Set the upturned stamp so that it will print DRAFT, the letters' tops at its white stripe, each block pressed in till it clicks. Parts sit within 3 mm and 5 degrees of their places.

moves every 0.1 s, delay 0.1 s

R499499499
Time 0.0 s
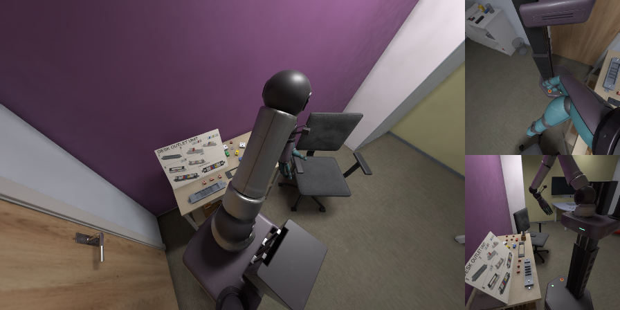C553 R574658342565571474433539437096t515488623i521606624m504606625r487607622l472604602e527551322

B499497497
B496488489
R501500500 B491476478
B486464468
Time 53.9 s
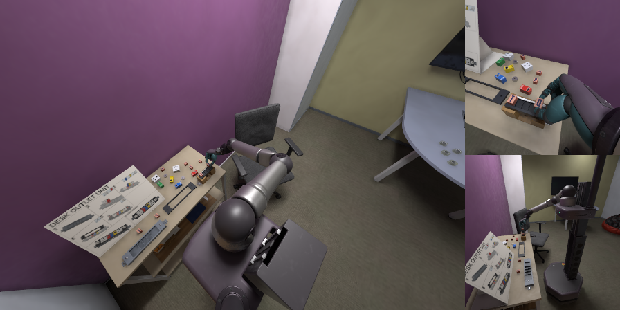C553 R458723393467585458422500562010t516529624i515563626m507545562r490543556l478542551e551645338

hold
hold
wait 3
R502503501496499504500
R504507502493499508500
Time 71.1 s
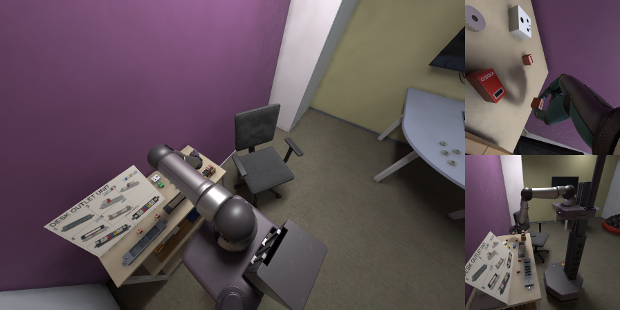C553 R437736413534579551417500556011t515527624i516561625m506544566r490540558l479540552e433618329

R518456463500503500500m500501498r500501499l500501499
R522468455500504500500
R525482450500505500500
R525493451500505500500t502514497m500500499r499502499
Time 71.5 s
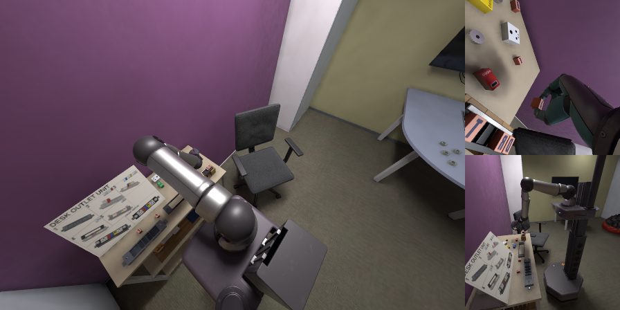C553 R442721403535579550418500558011t515527624i516561625m507545563r490541557l478541551e430602323

R523499456500504500500
R518503465500503500500
R513507475
R508510484
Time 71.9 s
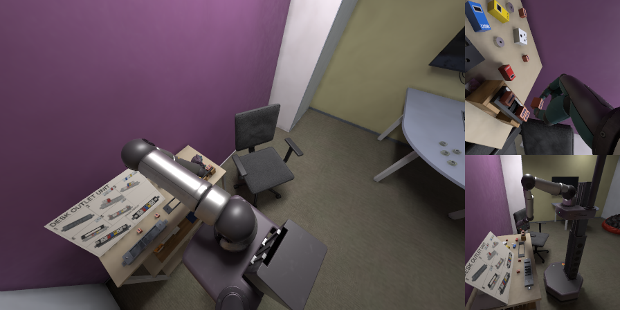C553 R449719388538579549421499562011t516527624i515561625m507545563r490543556l478542551e426599317

R505510492
R503508496499501500500
hold
hold
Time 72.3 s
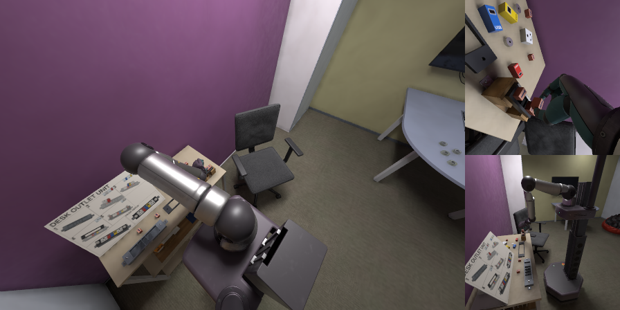C553 R451723384538579548422500562011t516527624i515561625m507545563r490543556l478542551e425602316

hold
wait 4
R500503499504499496500
R499506498508499492500
R499512497509499491500
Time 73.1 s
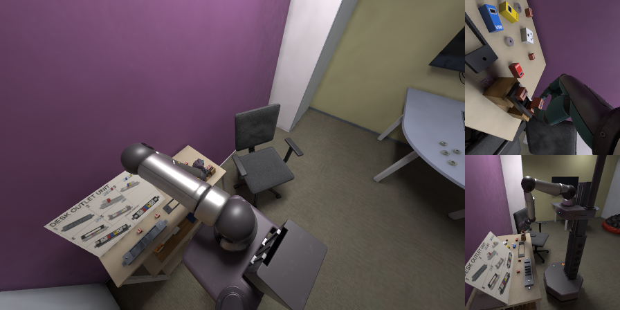C553 R451723384539578548422500563011t516527624i515561625m507545563r490543556l478542551e425603315

R499515497508500493500
R501514499
R501511500
R501506499
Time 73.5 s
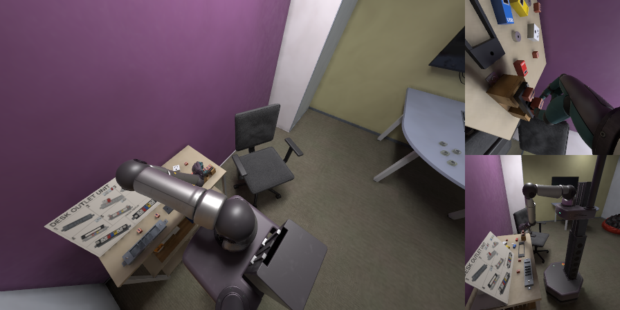C553 R451727383545570555422501562011t516527624i515561625m507545563r490543556l478542551e419613307

hold
R500502499498500502500
R501503500496500503500
R502503502493500505500
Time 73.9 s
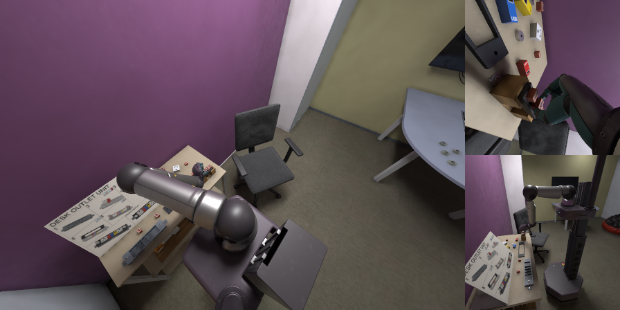C553 R451729383545570555422501562011t515527624i515561625m507545563r490543556l478542551e419615307

R503503503492500507500
hold
R502500501496500504500
hold
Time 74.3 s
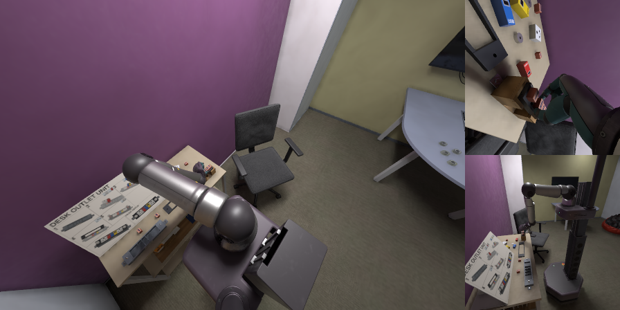C553 R451730384541576550422501563011t515527624i515561625m507545563r490543556l478542551e423611314

hold
hold
hold
Rt501507498i501494498
R501499500t500499500i500499500
